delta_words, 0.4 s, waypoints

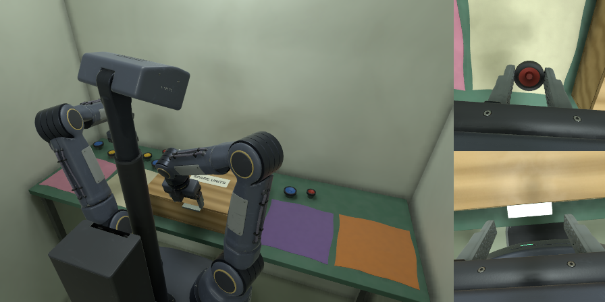R -132 693 765, 12 94 32, 94 0 -34, 88. L -408 679 1026, 3 100 9, 94 0 -33, 37. Base. Camera 846, 0 54 84, 100 0 0

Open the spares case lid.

R right 7 down 42 away 17 tipaway 0 L right 0 close 6 B500500500
